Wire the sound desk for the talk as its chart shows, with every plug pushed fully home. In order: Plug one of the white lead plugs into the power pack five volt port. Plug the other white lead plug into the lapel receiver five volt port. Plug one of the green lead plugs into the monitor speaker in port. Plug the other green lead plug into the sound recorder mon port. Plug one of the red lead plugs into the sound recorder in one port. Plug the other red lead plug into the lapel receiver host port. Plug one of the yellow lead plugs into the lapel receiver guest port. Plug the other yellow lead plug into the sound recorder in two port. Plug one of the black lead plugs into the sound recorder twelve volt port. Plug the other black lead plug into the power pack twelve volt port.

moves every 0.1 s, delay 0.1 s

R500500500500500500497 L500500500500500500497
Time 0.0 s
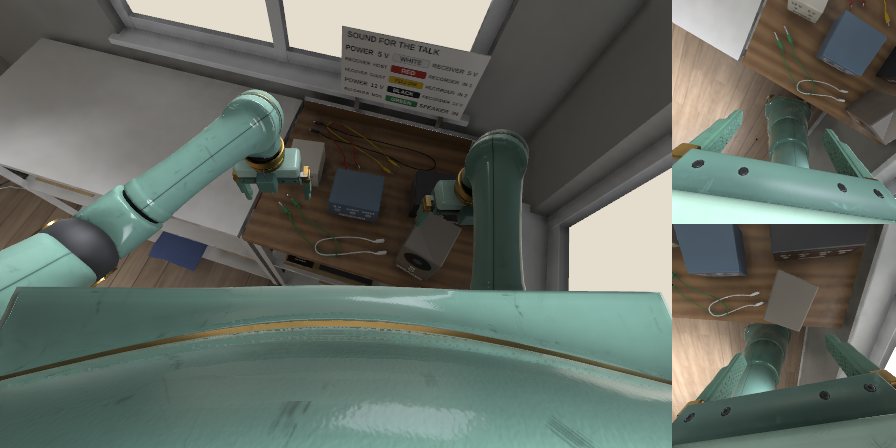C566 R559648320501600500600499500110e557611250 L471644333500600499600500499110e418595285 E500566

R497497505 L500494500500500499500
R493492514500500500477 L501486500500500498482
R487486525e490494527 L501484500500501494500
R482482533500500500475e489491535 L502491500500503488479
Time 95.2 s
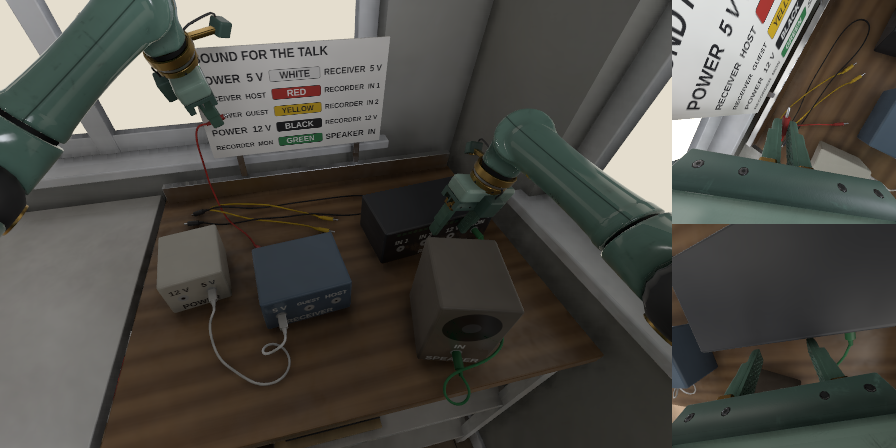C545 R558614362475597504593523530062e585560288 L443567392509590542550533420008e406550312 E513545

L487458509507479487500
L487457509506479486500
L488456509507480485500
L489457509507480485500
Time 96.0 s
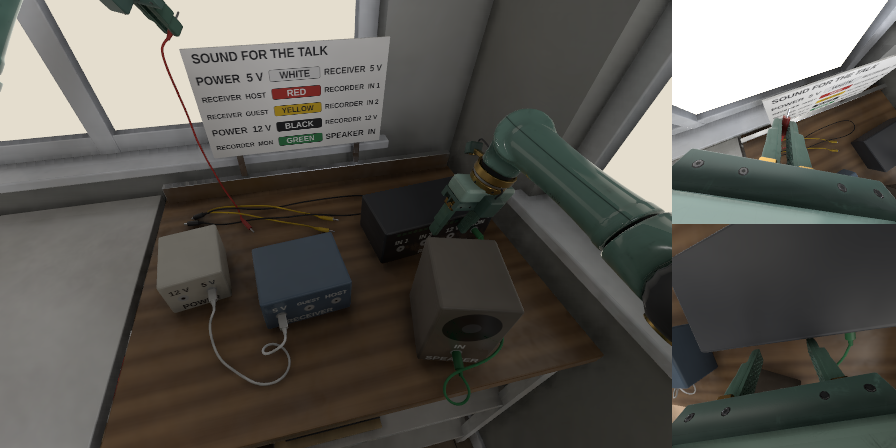C545 R558614362475597504593523530062e585560288 L434531400513575565595510470008e405536312 E513545

L493466505504490491500
L495475503
L497486501
hold
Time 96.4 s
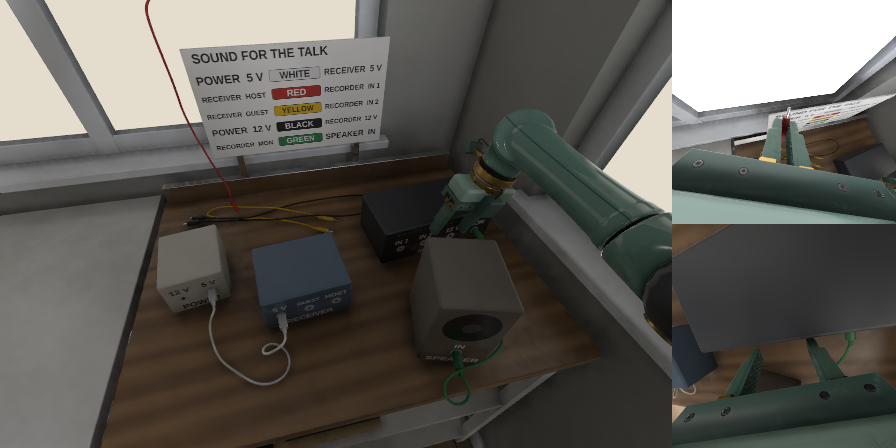C545 R558614362475597504593523530062e585560288 L431518402513571569598500481008e408528313 E513545

hold
hold
hold
hold
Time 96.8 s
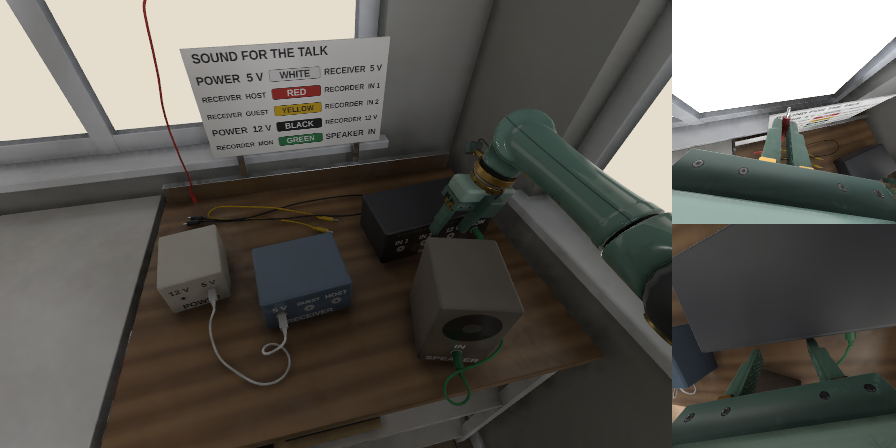C545 R558614362475597504593523530062e585560288 L431518402513571569598500481008e408528313 E513545

hold
hold
hold
hold
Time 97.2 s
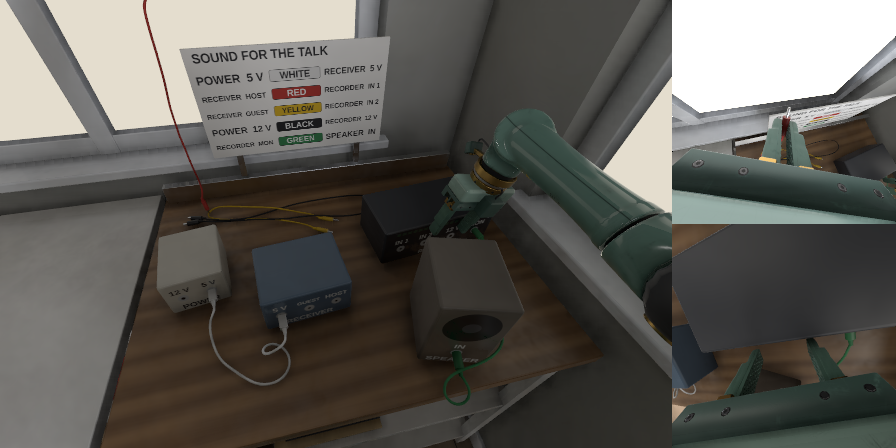C545 R558614362475597504593523530062e585560288 L431518402513571569598500481008e408528313 E513545

hold
hold
hold
hold
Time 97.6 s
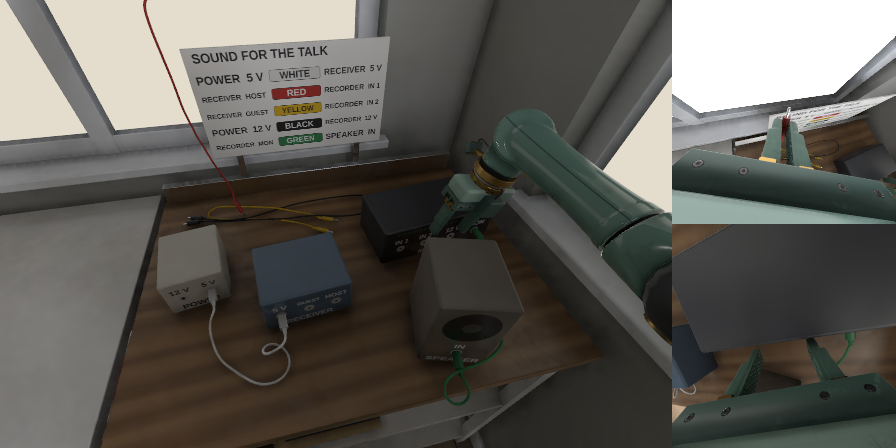C545 R558614362475597504593523530062e585560288 L431518402513571569598500481008e408528313 E513545

hold
hold
hold
hold
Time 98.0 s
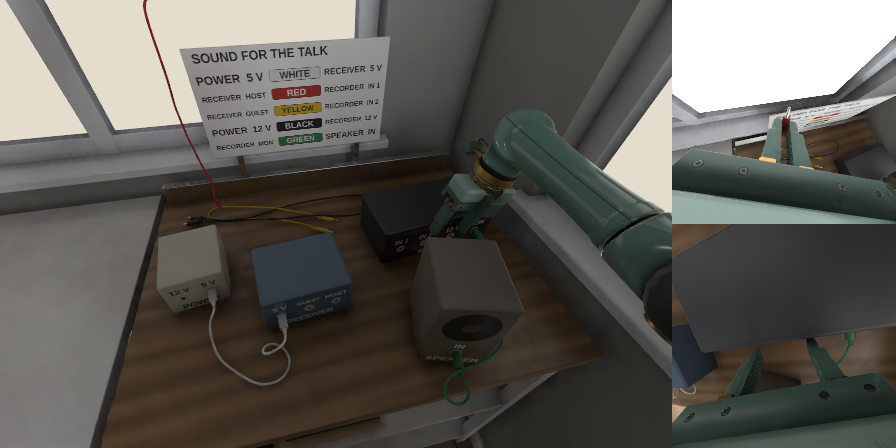C545 R558614362475597504593523530062e585560288 L431518402513571569598500481008e408528313 E513545

hold
hold
hold
hold
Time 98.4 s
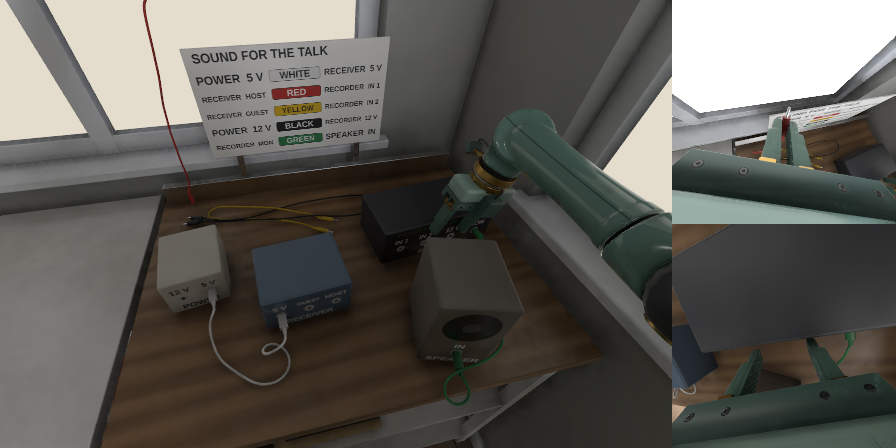C545 R558614362475597504593523530062e585560288 L431518402513571569598500481008e408528313 E513545

hold
hold
hold
hold
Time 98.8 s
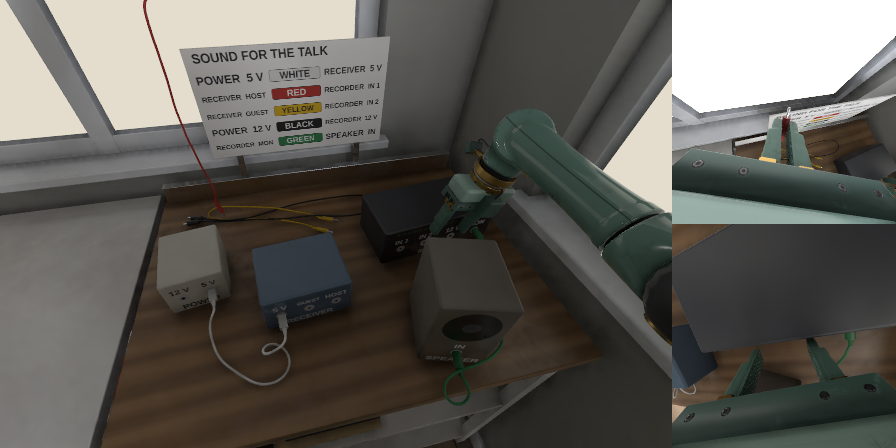C545 R558614362475597504593523530062e585560288 L431518402513571569598500481008e408528313 E513545

hold
hold
hold
hold
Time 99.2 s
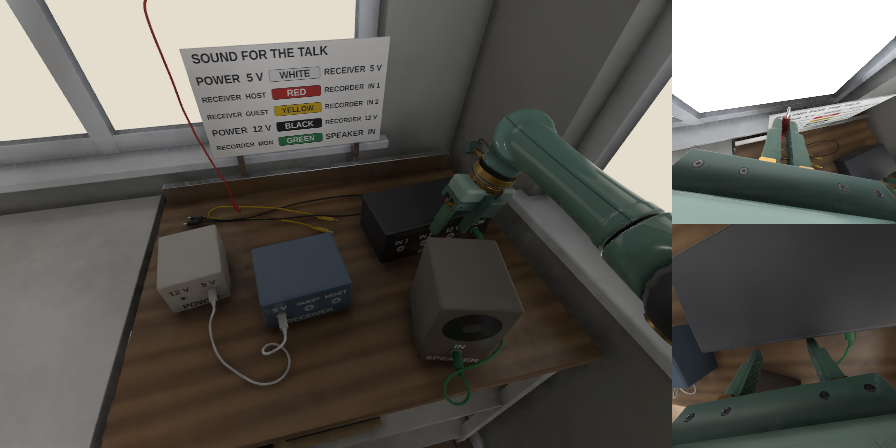C545 R558614362475597504593523530062e585560288 L431518402513571569598500481008e408528313 E513545

hold
hold
hold
hold
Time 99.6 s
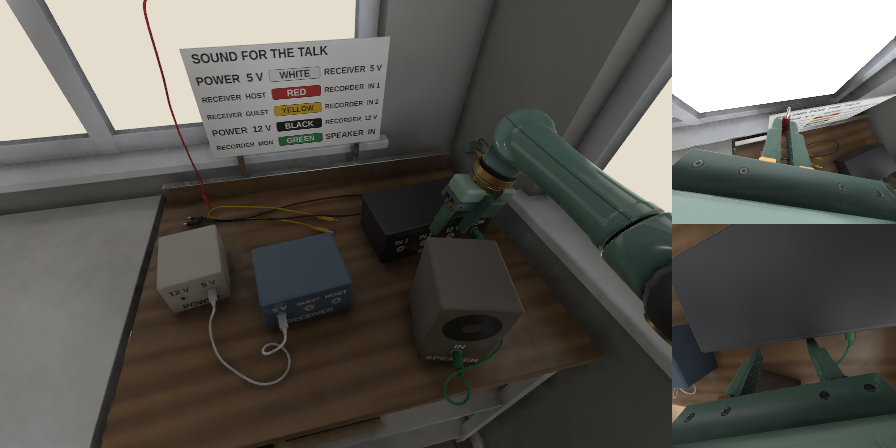C545 R558614362475597504593523530062e585560288 L431518402513571569598500481008e408528313 E513545

hold
hold
hold
hold
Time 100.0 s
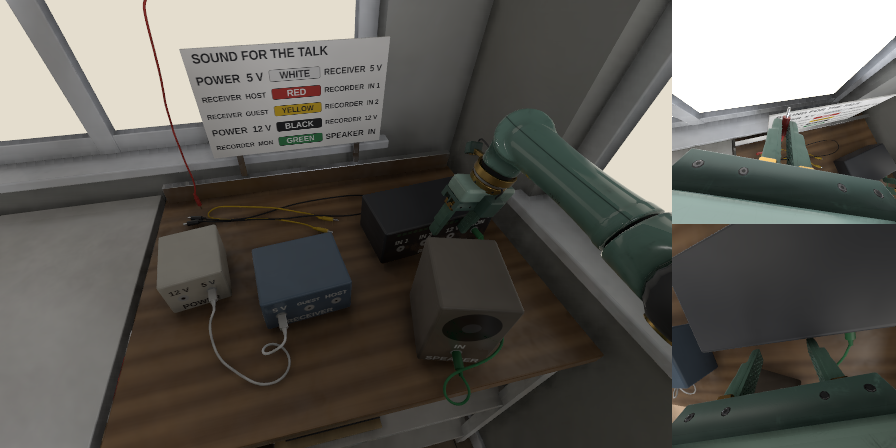C545 R558614362475597504593523530062e585560288 L431518402513571569598500481008e408528313 E513545

hold
hold
hold
hold
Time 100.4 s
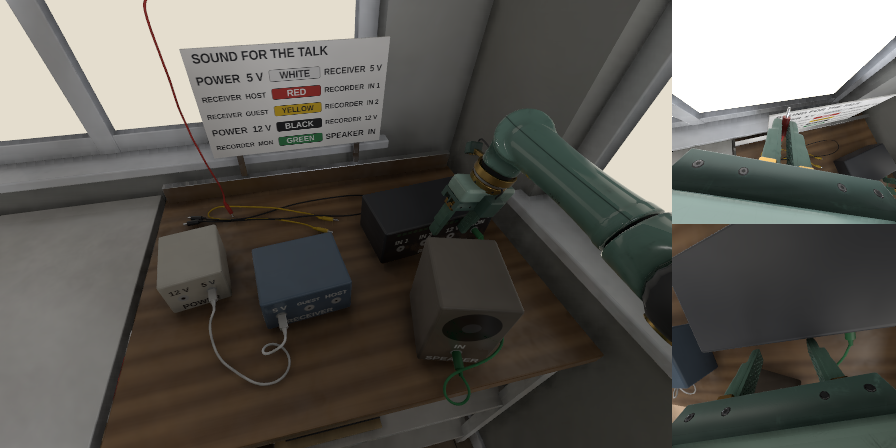C545 R558614362475597504593523530062e585560288 L431518402513571569598500481008e408528313 E513545

hold
hold
hold
hold
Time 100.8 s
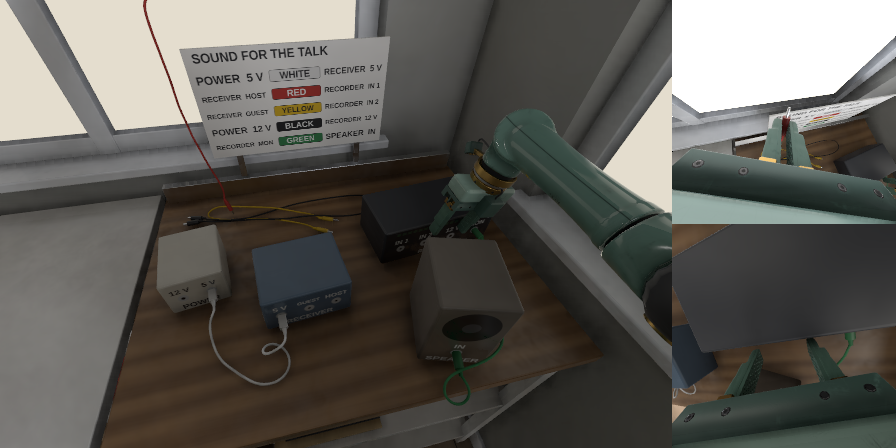C545 R558614362475597504593523530062e585560288 L431518402513571569598500481008e408528313 E513545

hold
hold
hold
hold
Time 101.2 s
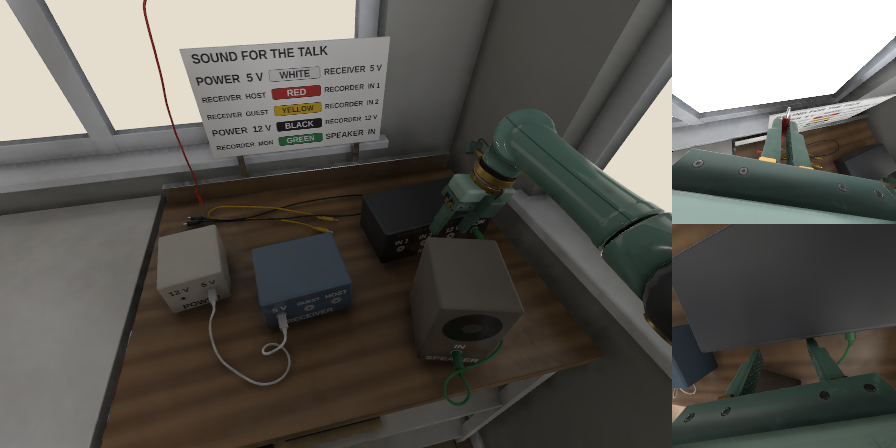C545 R558614362475597504593523530062e585560288 L431518402513571569598500481008e408528313 E513545

hold
hold
hold
hold
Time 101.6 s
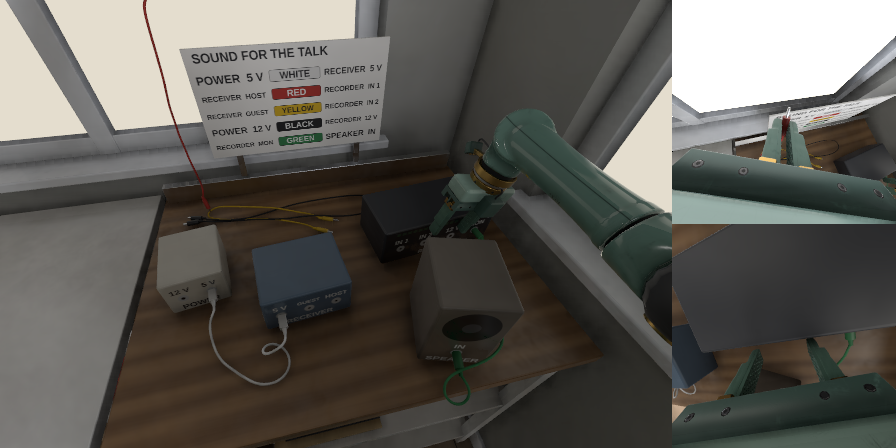C545 R558614362475597504593523530062e585560288 L431518402513571569598500481008e408528313 E513545

hold
hold
hold
hold
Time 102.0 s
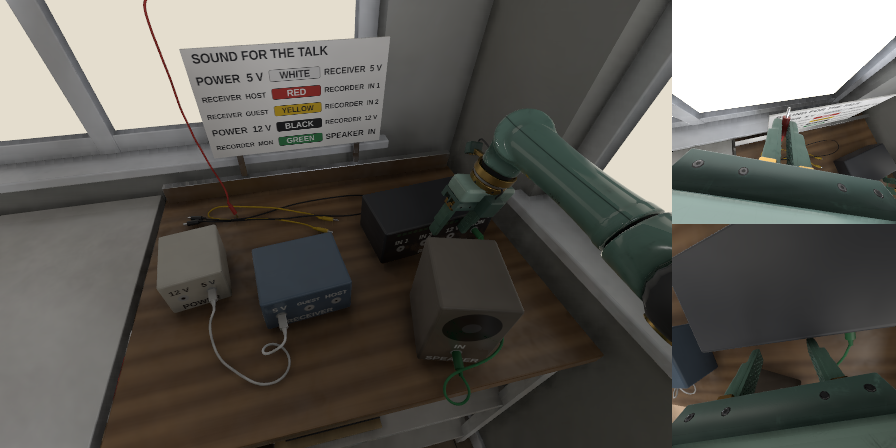C545 R558614362475597504593523530062e585560288 L431518402513571569598500481008e408528313 E513545

hold
hold
hold
hold
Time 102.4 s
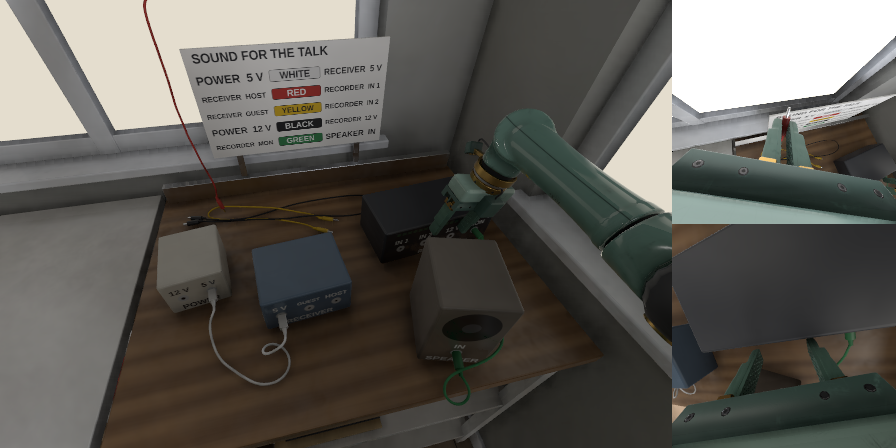C545 R558614362475597504593523530062e585560288 L431518402513571569598500481008e408528313 E513545

hold
hold
hold
hold
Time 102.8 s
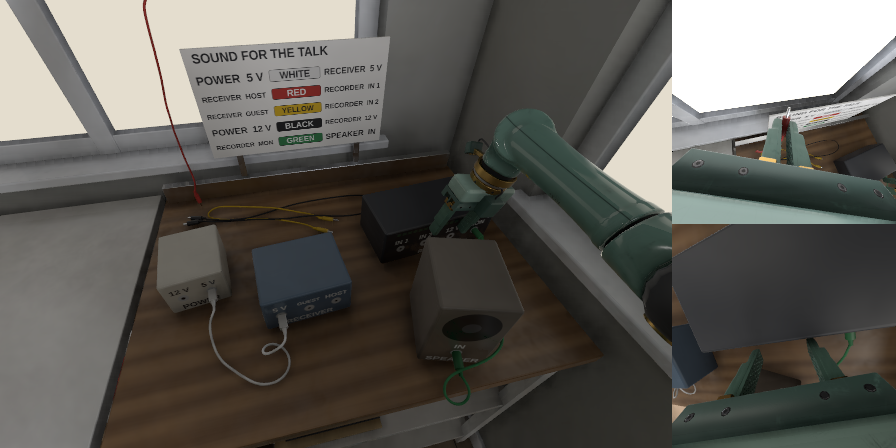C545 R558614362475597504593523530062e585560288 L431518402513571569598500481008e408528313 E513545

hold
hold
hold
R499488499501499500491 L509492495500500499500
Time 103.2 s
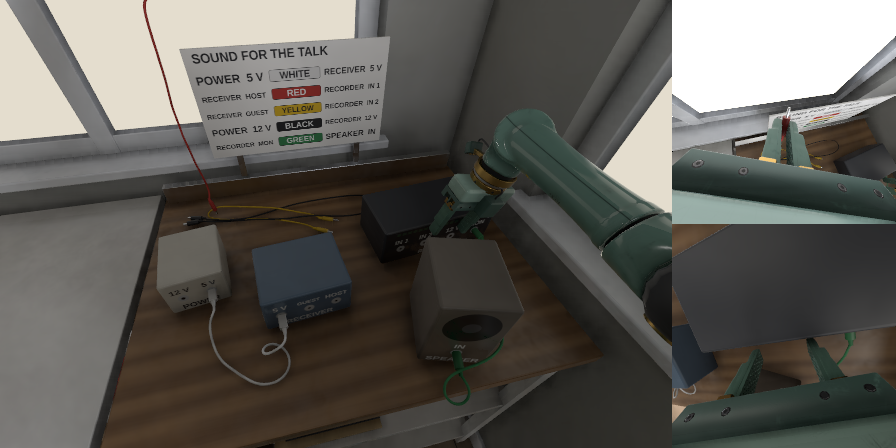C545 R558614362475597504593523530062e585560288 L431518402513571569598500481008e408528313 E513545

R498477500503497500460 L518485490499500498500
R493472505507492499460 L528482484498500497500
R487477511510488499474 L533485482496499495500
R482489516512486498500 L536490482495499493500
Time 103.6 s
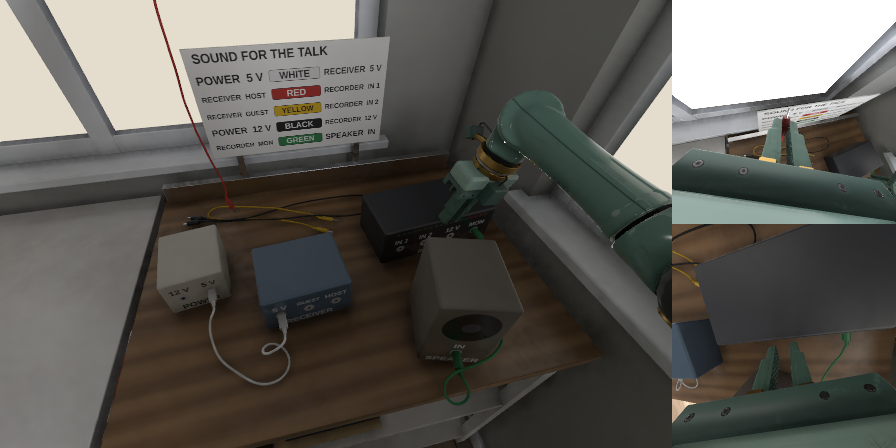C545 R556605364475596509590520539002e586558288 L439513398515572568598497481008e410526314 E513545

R482502517512487498500 L537494482495499493500
R488513511508491498500 L538499481495500493500
R494517505504495499500 L538503481495500493500
R499513501 L537510483494499494500
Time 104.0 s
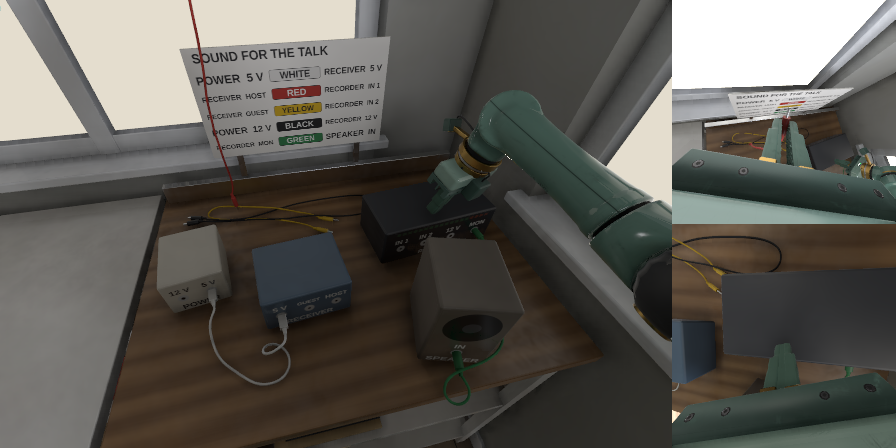C545 R550608369475595518583511555000e582560290 L457512389523575563597484484008e415523315 E513545

R500505500501500500500 L535517485494499494500
L532523487495499493500
L529528489495500493500
L525531490495500493500
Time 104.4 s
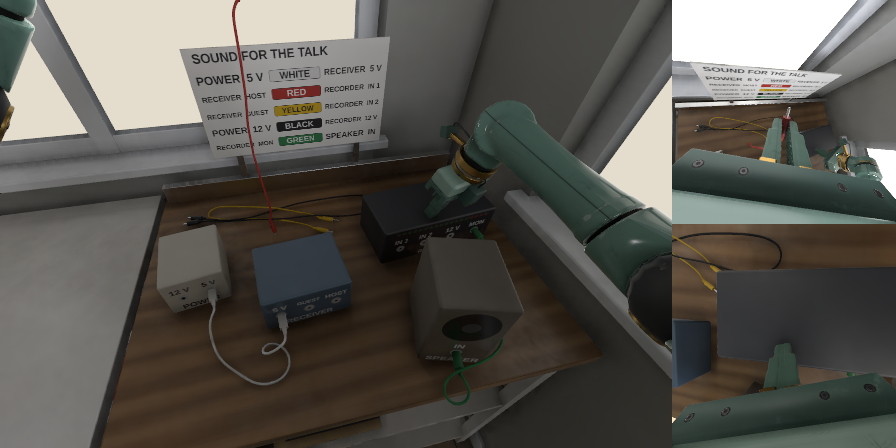C545 R550609369475595519582510556000e582560290 L469520384528577558596475487008e417526316 E513545

L524533491494499493500
L523534492494499494500
L523533492495499494500
L524533492495499494500
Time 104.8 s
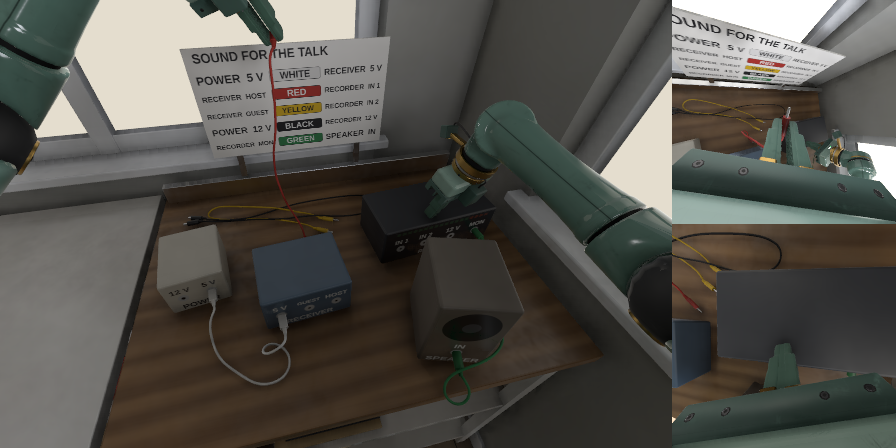C545 R550609369475595519582510556000e582560289 L480534381534578552593466491008e416534317 E513545

L524532492494499494500
L525532492494500494500
L525532491495499494500
L524532491495499494500
